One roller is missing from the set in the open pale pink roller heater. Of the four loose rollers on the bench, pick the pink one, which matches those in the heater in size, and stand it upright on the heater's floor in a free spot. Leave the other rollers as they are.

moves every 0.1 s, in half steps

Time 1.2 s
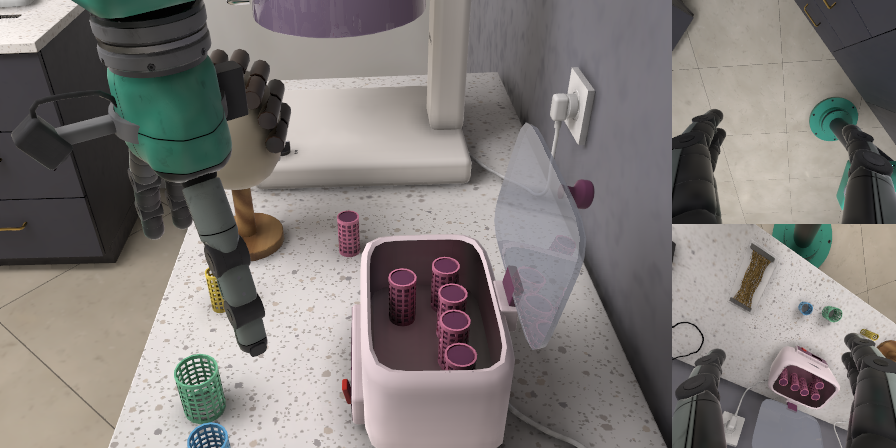C535 R479568340500600500447500585126t500425646i512574647m488574647e429490302 L331591498500600500568500427126t500575645i512426647m488426647e326505437

hold
R505504516t500506500i500494500m500494500
R508508539t500512500i500489500m500489500
R514512561503500499500t500511500i500489500m500489500
R520516575t500510499i500490499m500490499
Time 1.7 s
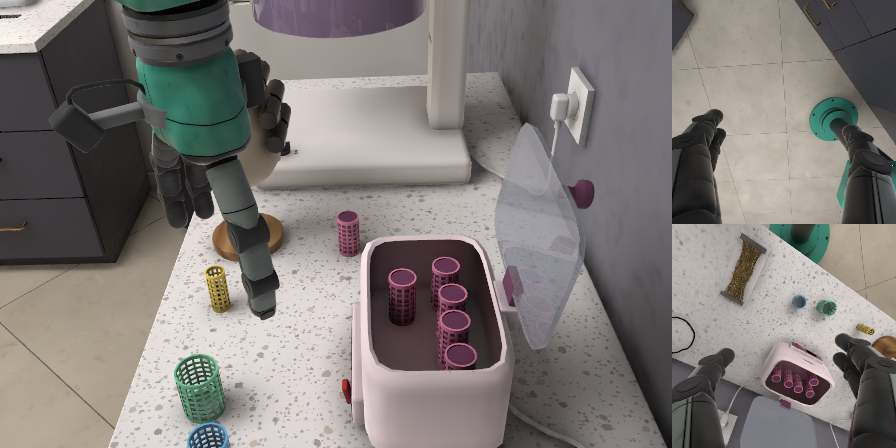C535 R481570350500600501447499585109t500436646i512562647m488562647e432492308 L331591498500600500568500427126t500575645i512426647m488426647e326505437

R524520584t500507500i500489500m500489500
R526524592503500499500t500506500i500489500m500489500
R529526596505500498500t500505500i500488500m500488500
R531528597506500497500t500506500i500489500m500489500
R530532594t500507500i500489500m500489500
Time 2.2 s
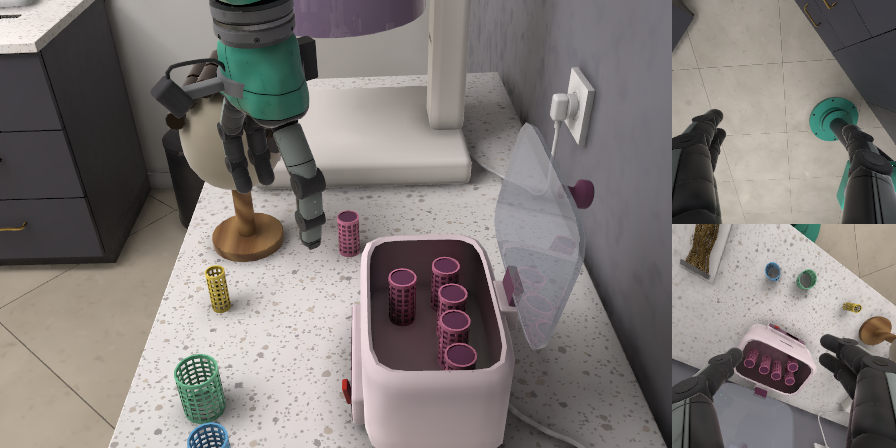C535 R489577376501600503447498585083t500446646i512546647m488546647e443498328 L331591498500600500568500427126t500575645i512426647m488426647e326505437

R532532595506502497500t500508500i500488500m500488500
R533534594t500509500i500489500m500489500
R529538592505500498500t500509500i500495500m500495500
R529542592506500497500t500509500i500496500m500496500
R528548589t500509500
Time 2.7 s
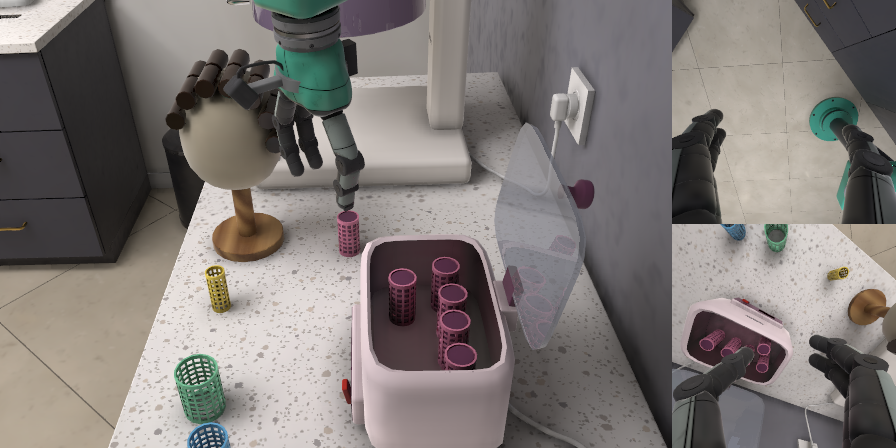C535 R498587401502600507448495585059t500459646i512535647m488535647e453510348 L331591498500600500568500427126t500575645i512426647m488426647e326505437

R525550587506500497500t500500499
R520556587t500509499i500491499m500491499
R517556585506502497500t500503500i500499500m500499500
R513564583t500507499i500496499m500496499
R509566578505500498500t500501500i500503500m500503500
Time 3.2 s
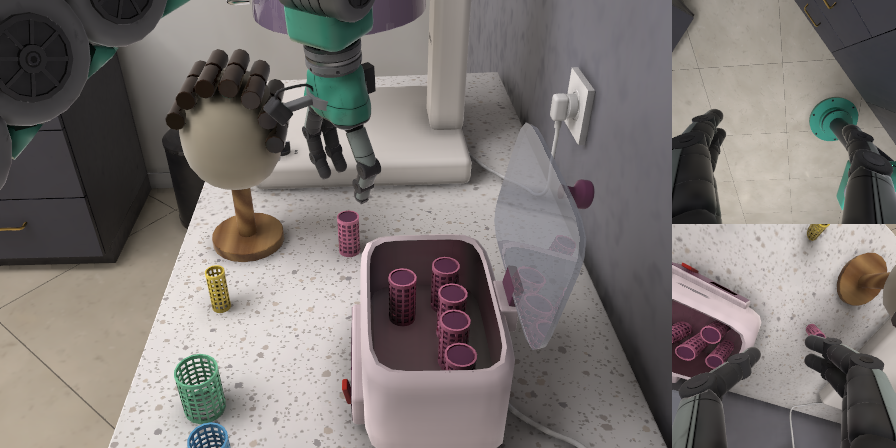C535 R503603425504599510448493585047t500466645i512530646m488530646e461526367 L331591498500600500568500427126t500575645i512426647m488426647e326505437

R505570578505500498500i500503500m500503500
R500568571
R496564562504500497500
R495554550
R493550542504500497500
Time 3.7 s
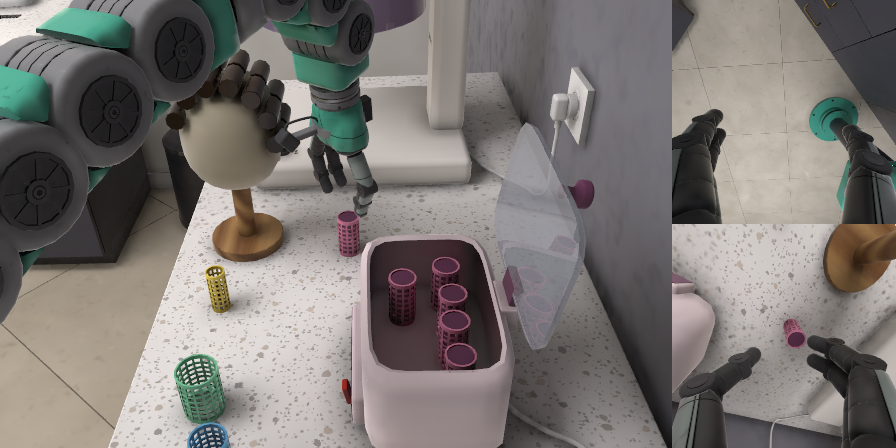C535 R502620442505599512448492585050t500466645i512533646m488533646e463543381 L331591498500600500568500427126t500575645i512426647m488426647e326505437

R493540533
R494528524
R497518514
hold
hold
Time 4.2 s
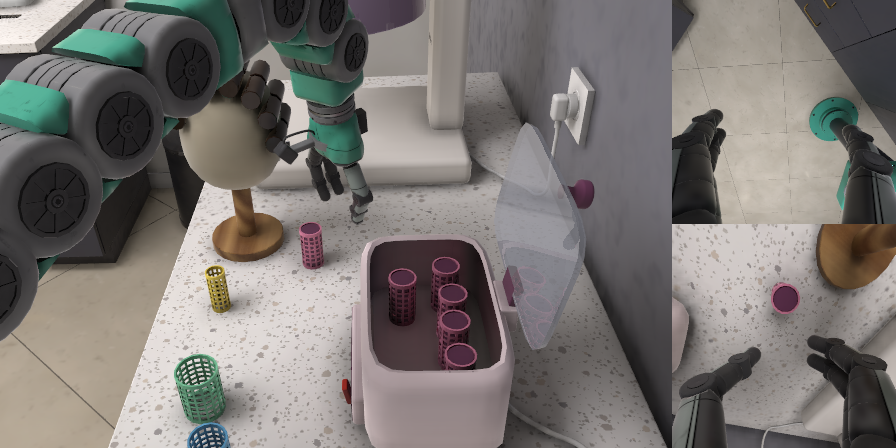C535 R501626447505599513448491585050t500466645i512533646m488533646e463549385 L331591498500600500568500427126t500575645i512426647m488426647e326505437

hold
hold
hold
R490496485499510511500
R477494471497520521500
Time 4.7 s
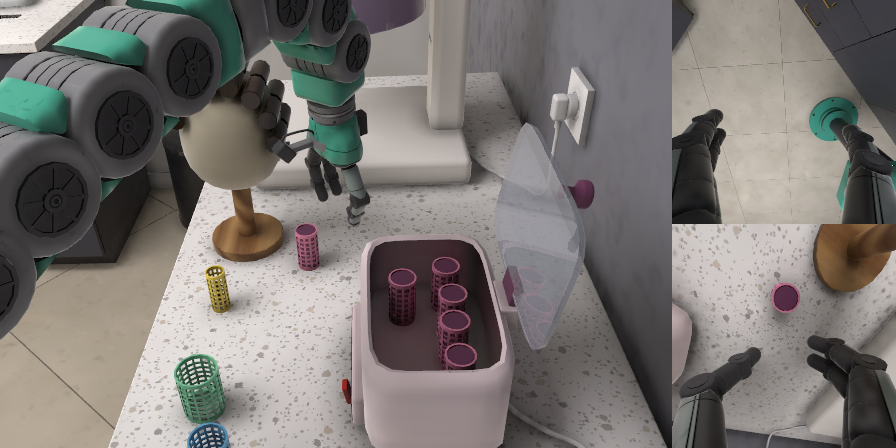C535 R499625445501599513453489588050t500466645i512533646m488533646e464548384 L331591498500600500568500427126t500575645i512426647m488426647e326505437

R476494464497524526500
R480494466496524528500
R477494476496524528500
R472496489496522528500
R473500503497518521500
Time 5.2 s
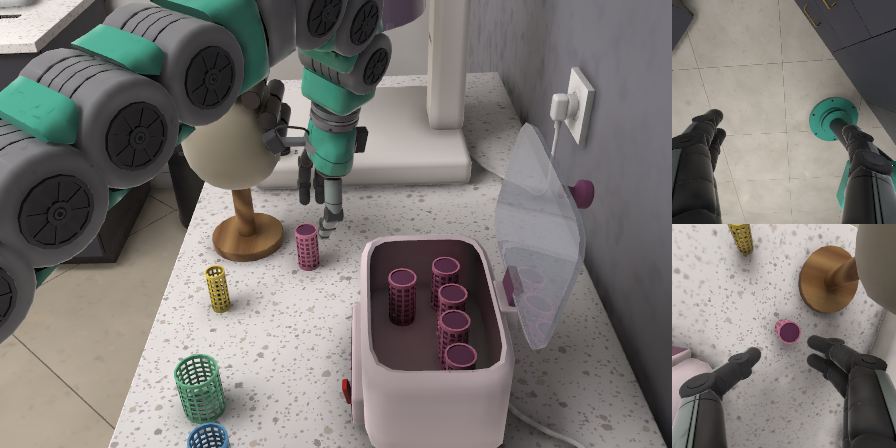C535 R492624438479597512477483596050t500466645i512533646m488533646e469547379 L331591498500600500568500427126t500575645i512426647m488426647e326505437

R481502514497512514500
R489502512
hold
hold
hold
R490516501t500505500i500495500m500495500
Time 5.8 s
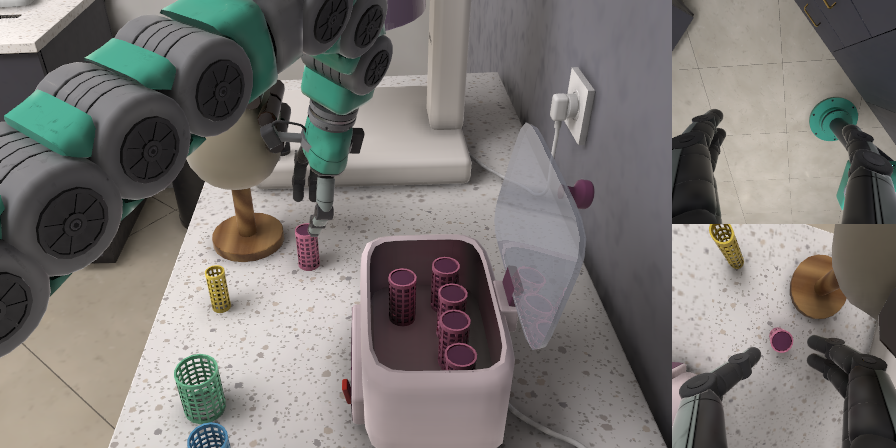C535 R490624440476596512481483597050t500466645i512533646m488533646e470550381 L331591498500600500568500427126t500575645i512426647m488426647e326505437

R482532504
R485538503
R493536501t500505500i500495500m500495500
R498530499t500505500i500495500m500495500
R498520499i500495500m500495500
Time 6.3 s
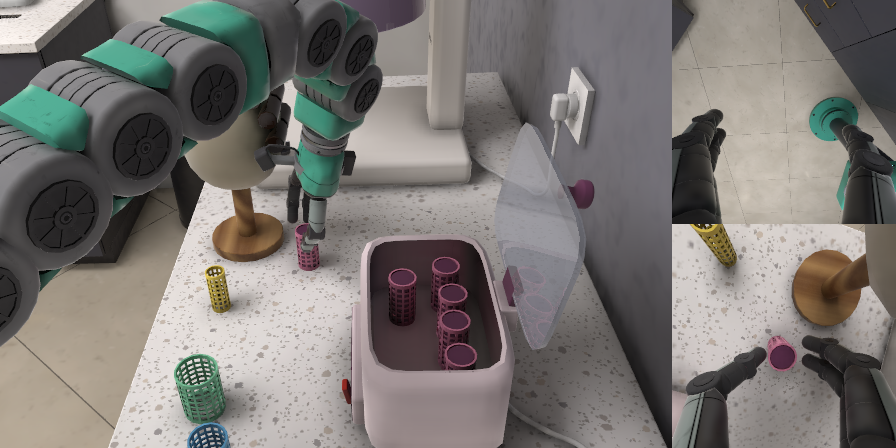C535 R487633441476596512481483597037t500473645i512527646m488527646e469552382 L331591498500600500568500427126t500575645i512426647m488426647e326505437

Rt500504500i500495500m500495500
Rt500504500i500495500m500495500
Rt500504500i500495500m500495500
Rt500504500i500495500m500495500
Rt500499500i500495500m500501500
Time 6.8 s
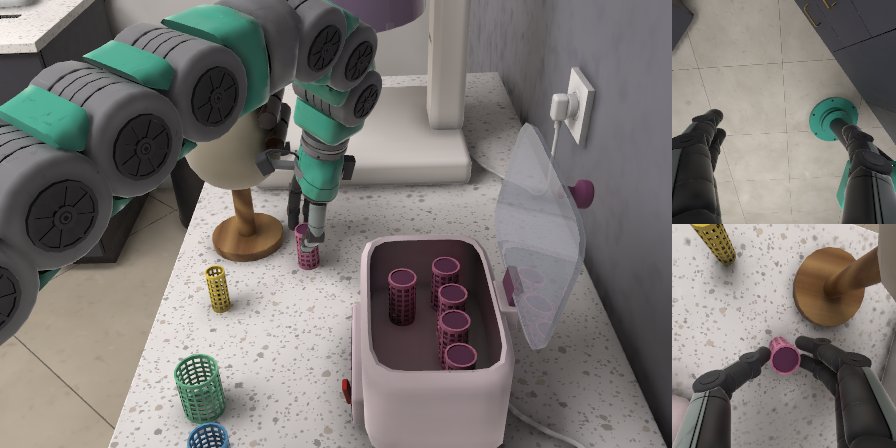C535 R487634441476596512481483597026t500477646i512520646m488521647e469552382 L331591498500600500568500427126t500575645i512426647m488426647e326505437

Rt500499500i500495500m500501500
Ri500495500
Ri500495500
Ri500495500
Rt500504499i500499499m500497499
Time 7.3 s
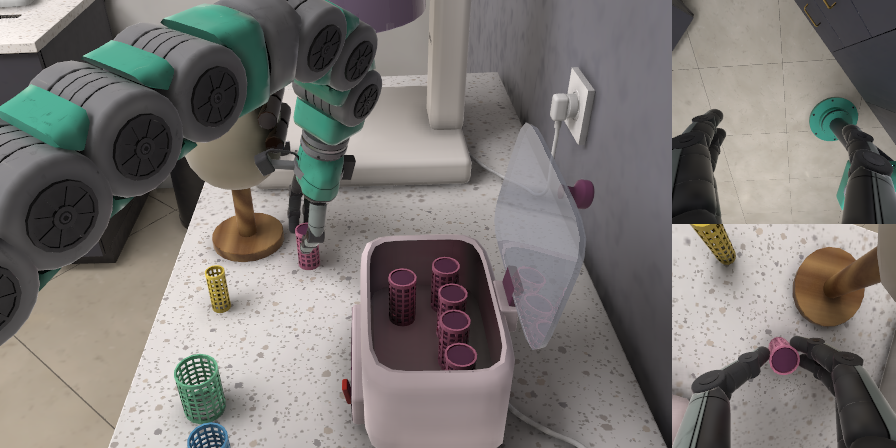C535 R487634441476596512481483597025t500476646i512514647m488522647e469552382 L331591498500600500568500427126t500575645i512426647m488426647e326505437

R503498499t500505499i500499499m500496499
R506486497
R508470493t500505499i500497499m500496499
R513452489i500496499
R518440485t500506498i500495498m500495499
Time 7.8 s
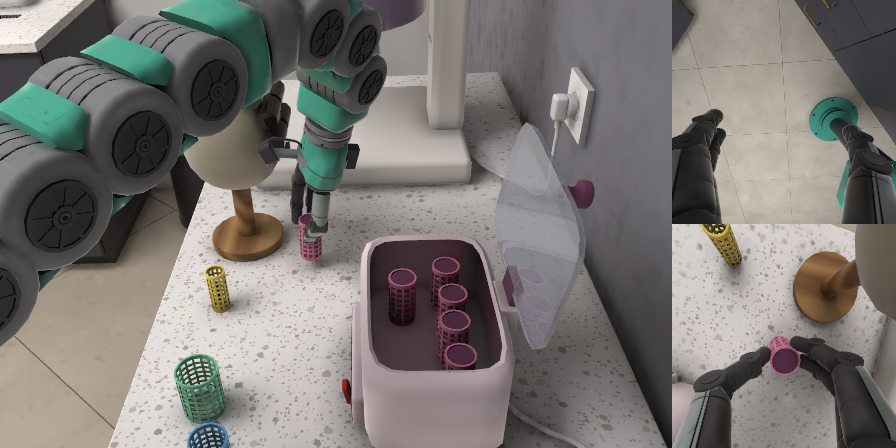C535 R489628440476596512481483597022t500478645i512514647m488521646e470550380 L331591498500600500568500427126t500575645i512426647m488426647e326505437

R523430476
R526422466500502500500t500507498m500495499
R530418455500504500500i500495498m500494498
R529422443499506502500t500508497m500493498
R533430432500508500500
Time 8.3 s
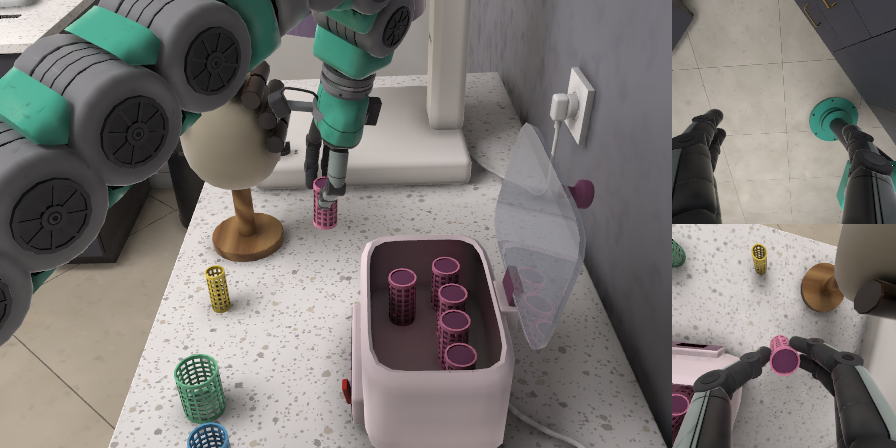C535 R496607429476596513484483597021t500478645i512513646m488520646e473540371 L331591498500600500568500427126t500575645i512426647m488426647e326505437

R536442422498510499500i500494498
R536458415497510501500t500505499i500496499m500495499
R536470410498510499500t500506499
R538482407498510499500
R540494408498510499500t500508498
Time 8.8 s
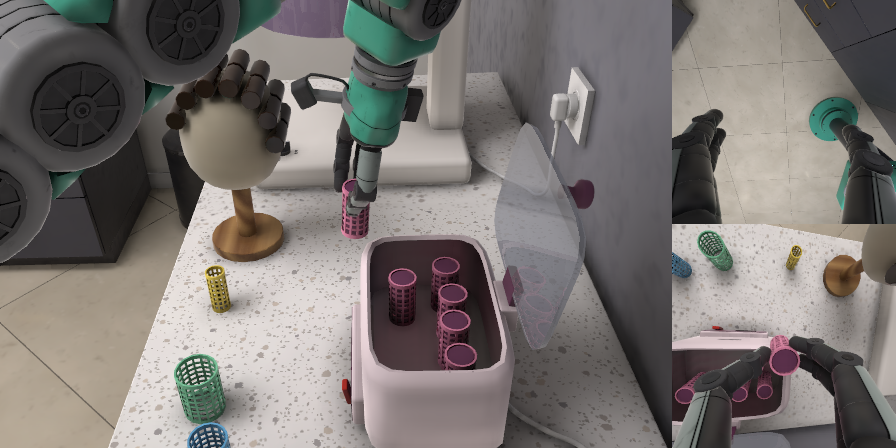C535 R506597405478597515493484598021t500478646i512513646m488520647e475526352 L331591498500600500568500427126t500575645i512426647m488426647e326505437

R538500416498510499500t500506498
R533508424498508499500
R529508439498506499500
R526508448
R520510461498502499500
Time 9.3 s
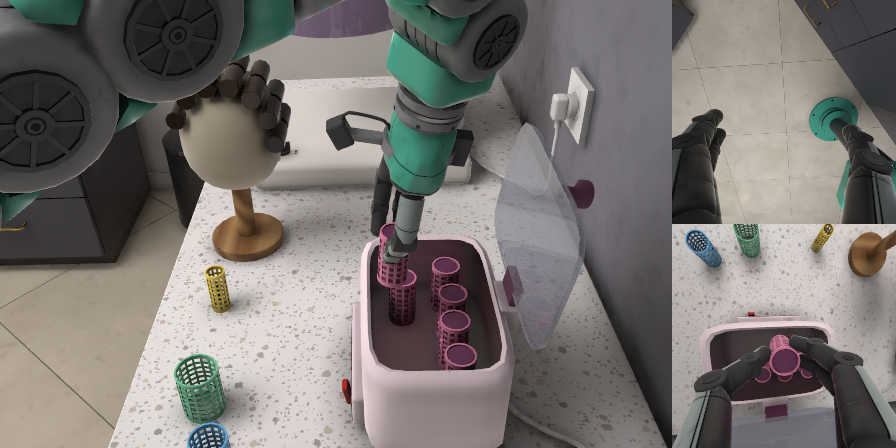C535 R515598386480597516500484599021t500478646i512514646m488520647e479522338 L331591498500600500568500427126t500575645i512426647m488426647e326505437

R515506469
R509504484
R503502495
hold
R500498500500502500500
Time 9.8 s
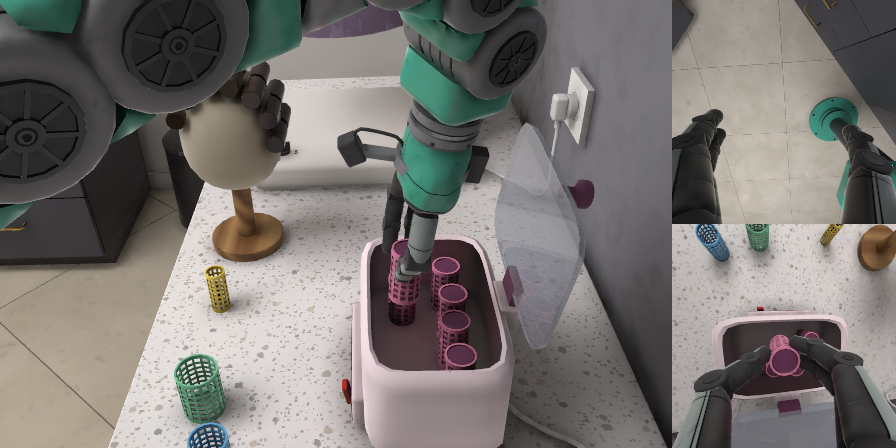C535 R516599382481597515500485599021t500478646i512514646m488520647e479522335 L331591498500600500568500427126t500575645i512426647m488426647e326505437

hold
R500500500
R500504500
R500514496
R503528490499502497500
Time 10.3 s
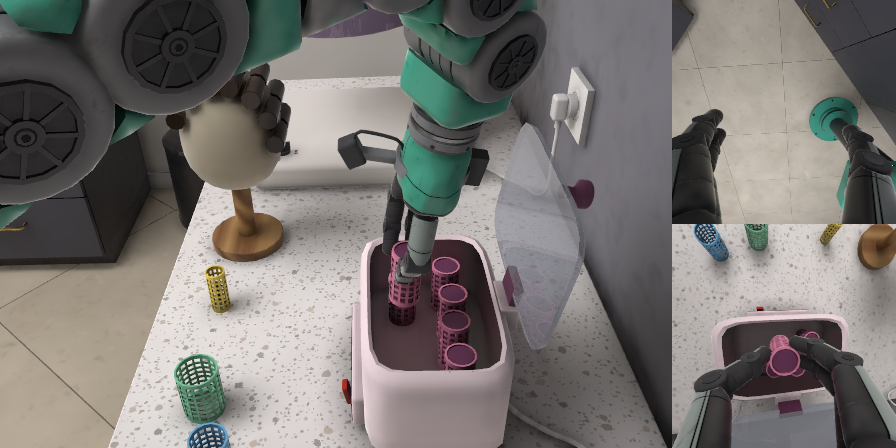C535 R517600382481597515501485599021t500478646i512514646m488520647e480522335 L331591498500600500568500427126t500575645i512426647m488426647e326505437

R502540488497502496500
R500548491497504494500
R501550494t500507498m500494498
R502546497t500508497i500495498m500493497
R499542497t500507498i500496499m500494498
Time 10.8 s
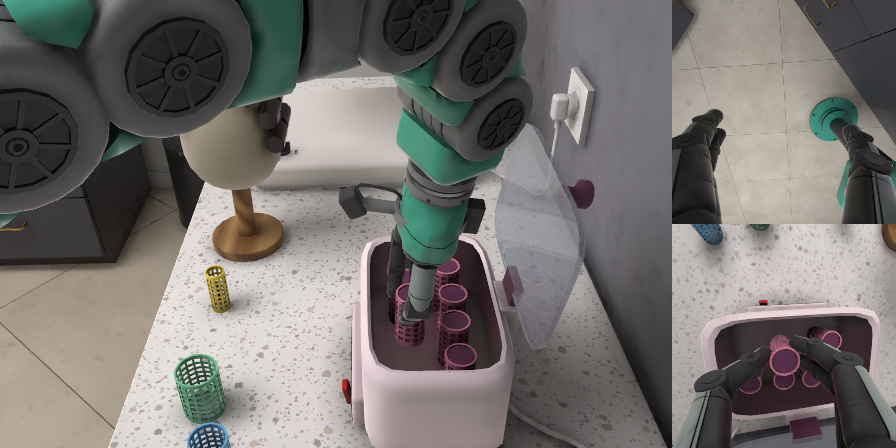C535 R517613379484598514503486599021t500478646i512514646m488520646e480525334 L331591498500600500568500427126t500575645i512426647m488426647e326505437

R500536500t500508497i500495498m500493498
R502530501t500506498i500497499m500495499
R501524498
R499518497
R498514499
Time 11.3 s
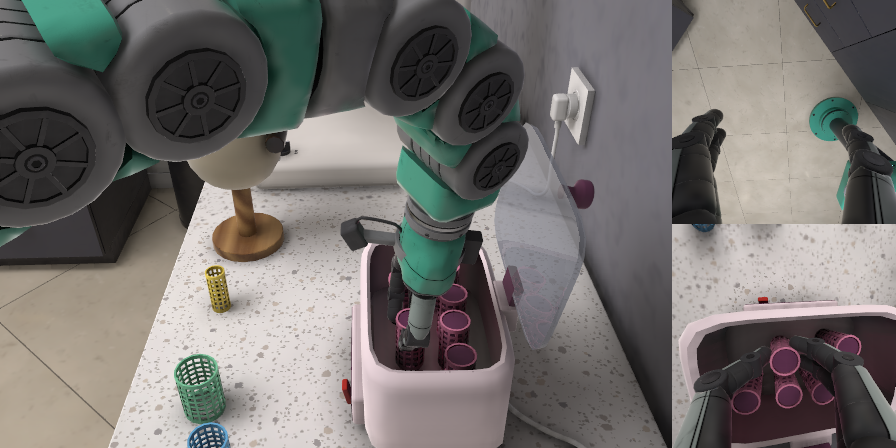C535 R517621379484598514503486599021t500478645i512514646m488520646e481528334 L331591498500600500568500427126t500575645i512426647m488426647e326505437

hold
hold
hold
Rt500503499i500498499m500497499
Rt500501500i500499500m500499500
Rt500499500i500501500m500501500
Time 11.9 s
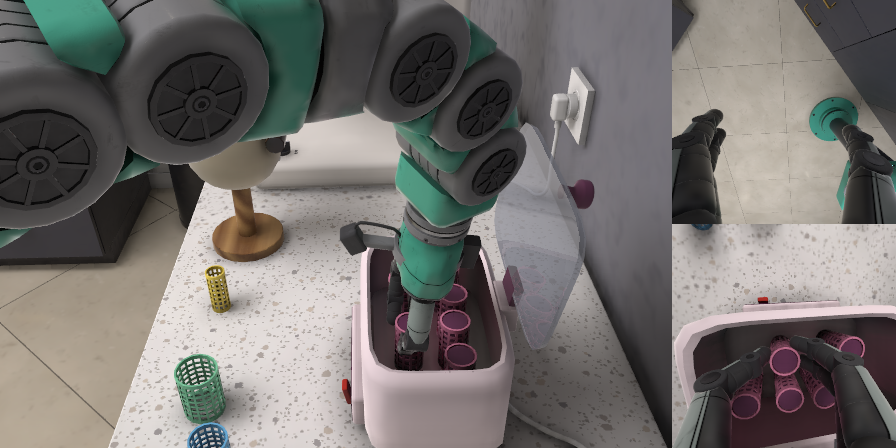C535 R517622379484598514503486599022t500478646i512514646m488521646e481529335 L331591498500600500568500427126t500575645i512426647m488426647e326505437

Rt500498500i500502500m500502500
Rt500498500i500503500m500503500
Rt500497500i500503500m500503500
Rt500497500i500509500m500503500
Rt500498500
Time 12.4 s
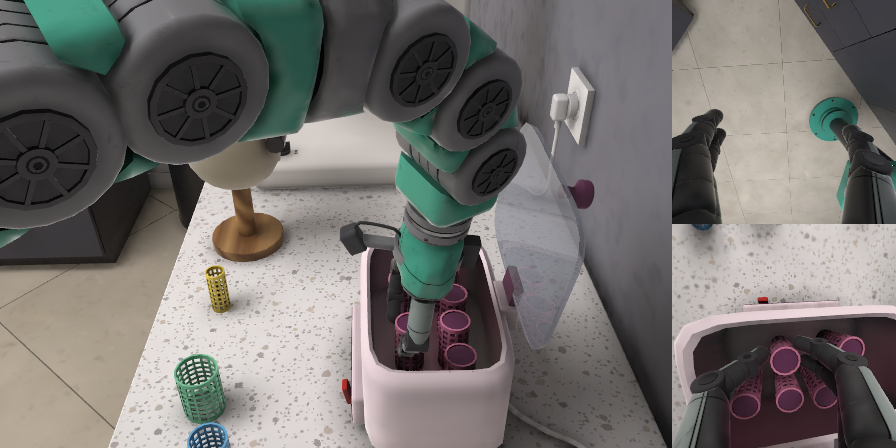C535 R517621379484598514503486599030t500474646i512518646m488524647e481529335 L331591498500600500568500427126t500575645i512426647m488426647e326505437

Ri500507500
hold
R500492500
R500478500
R497462498
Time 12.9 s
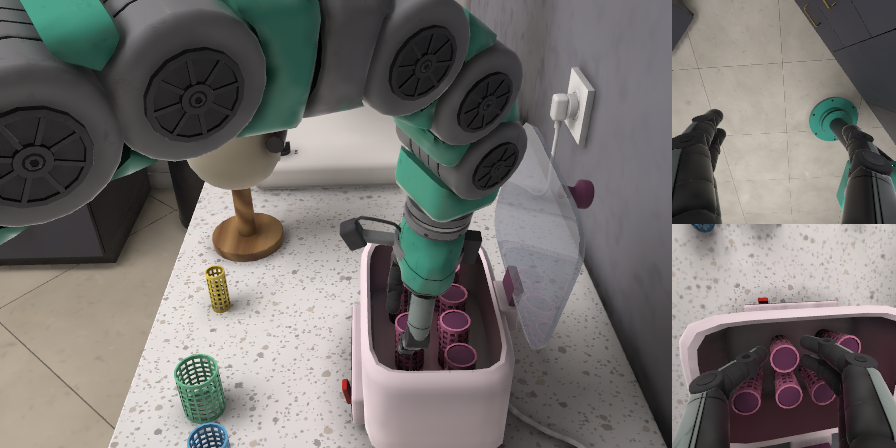C535 R517619379485598514503486599034t500474646i512525646m488525647e481528334 L331591498500600500568500427126t500575645i512426647m488426647e326505437

R492446493
R483434489
R476424482
R467422473
R458432465
